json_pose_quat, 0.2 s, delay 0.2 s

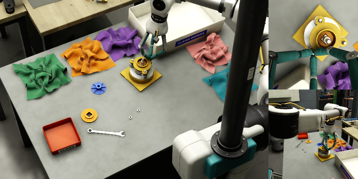R 654 -148 92, -3 9 -100, 89 46 2, 4, tips 0 -9 198, 8 3 198, -7 5 197. Base. Camera -282 482 1468, 49 -30 -82, -45 -89 6
{"arm": {"position": [0.654, -0.148, 0.092], "rotation": [0.036, -0.519, -0.854, -0.031], "gripper": 0.004, "thumb": [0.000, -0.009, 0.198], "index": [0.008, 0.003, 0.198], "middle": [-0.007, 0.005, 0.197]}, "base": [0.000, 0.000, 0.000]}

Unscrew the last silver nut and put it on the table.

{"arm": {"position": [0.654, -0.148, 0.096], "gripper": 0.011, "thumb": [0.000, -0.012, 0.199], "index": [0.011, 0.006, 0.199], "middle": [-0.010, 0.006, 0.199]}}
